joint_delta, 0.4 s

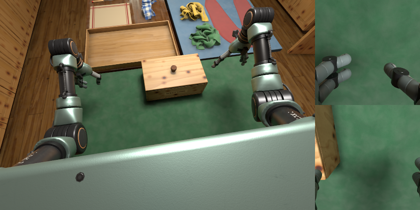R joints 31 28 76 25 -108 82, 549 -437 187, 0 0 -100, 1 -100 0, 126, tips 0 -75 145, 12 74 146, -12 74 146. L joints 27 3 81 3 -106 90, 564 257 144, 4 0 -100, 1 -100 0, 46, tips 0 32 146, 12 -31 147, -12 -31 146. Torso joints 807. Base. Camera 114 -10 769, 41 -6 -91, -15 -99 0

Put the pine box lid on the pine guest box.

R497521485516516488500t500501500i500499500m500500500 L500500500499500500499t500500500i500500500m500501500 B500500500
